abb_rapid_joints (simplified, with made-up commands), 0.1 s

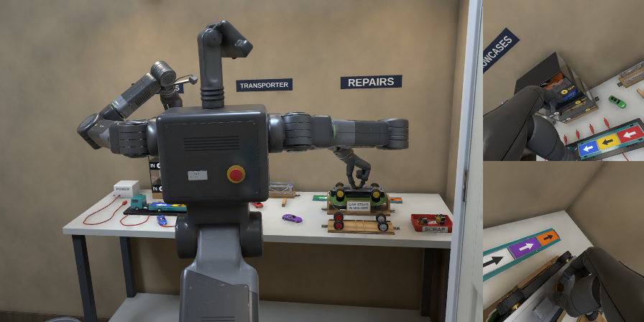R joints 71 69 -85 99 46 -90 111, 450 -482 103, 1 1 -100, 24 -97 -1, 5, tips 15 32 124, 16 60 125, 7 45 63, -10 43 56, -22 42 51. L joints 83 43 -49 112 62 -106 53, 475 194 365, 0 0 -100, -100 0 0, 96, tips 15 12 123, 21 -106 124, 4 -106 125, -13 -107 122, -28 -104 102. Torso joints 328. Base. Camera -1241 -144 669, 96 6 -26, 5 -100 -5
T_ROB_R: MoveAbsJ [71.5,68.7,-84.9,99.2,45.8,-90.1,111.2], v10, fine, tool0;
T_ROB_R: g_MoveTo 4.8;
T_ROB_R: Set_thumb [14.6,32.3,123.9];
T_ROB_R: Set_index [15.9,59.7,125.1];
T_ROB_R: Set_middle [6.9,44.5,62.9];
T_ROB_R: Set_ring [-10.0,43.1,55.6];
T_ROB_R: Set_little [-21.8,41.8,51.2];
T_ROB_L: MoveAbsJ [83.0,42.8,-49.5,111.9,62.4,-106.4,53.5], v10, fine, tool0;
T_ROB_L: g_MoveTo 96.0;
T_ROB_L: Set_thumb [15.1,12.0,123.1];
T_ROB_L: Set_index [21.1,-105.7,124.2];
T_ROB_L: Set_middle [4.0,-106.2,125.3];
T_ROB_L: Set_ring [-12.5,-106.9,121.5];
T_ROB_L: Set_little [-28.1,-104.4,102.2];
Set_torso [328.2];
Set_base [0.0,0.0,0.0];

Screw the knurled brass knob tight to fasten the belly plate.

T_ROB_R: MoveAbsJ [72.5,59.6,-82.6,86.4,54.3,-105.8,131.3], v600, fine, tool0;
T_ROB_R: g_MoveTo 0.0;
T_ROB_R: Set_thumb [16.1,43.6,120.5];
T_ROB_R: Set_index [17.4,49.3,121.8];
T_ROB_R: Set_middle [6.9,44.6,62.8];
T_ROB_R: Set_ring [-10.2,43.4,55.4];
T_ROB_R: Set_little [-21.2,41.0,51.4];
T_ROB_L: MoveAbsJ [83.2,42.7,-49.4,111.8,62.5,-106.6,53.4], v10, fine, tool0;
Set_torso [327.0];
Set_base [0.1,-0.1,0.0];
